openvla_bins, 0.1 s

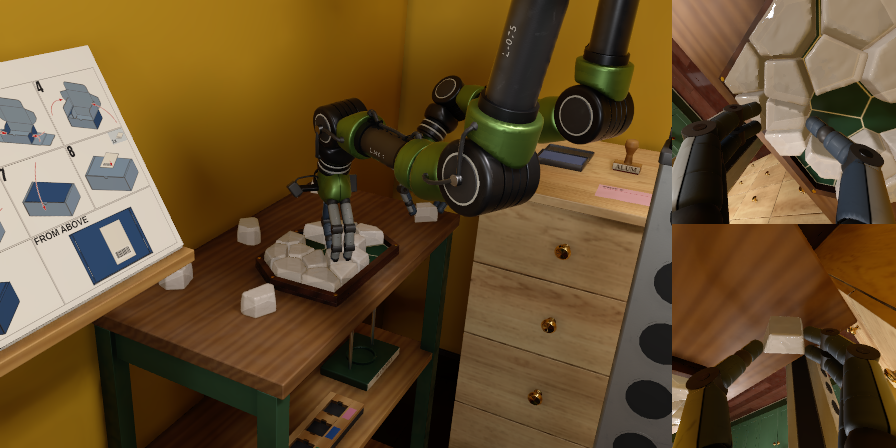R 192 -38 1562, 4 97 23, 92 -12 37, 44, tips 0 -32 146, 12 29 147, -12 30 147. L 0 45 1315, 4 99 13, -26 -11 96, 49, tips 0 33 146, 12 -33 147, -12 -33 147. Base. Camera 641, 4 -91 -42

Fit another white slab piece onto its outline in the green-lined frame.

128 125 127 128 128 128 54 128 130 127 128 126 128 128 126 128 125 123 123 130 126 127 101 128 128 128 128 128 128 128 128 128 128 128 128
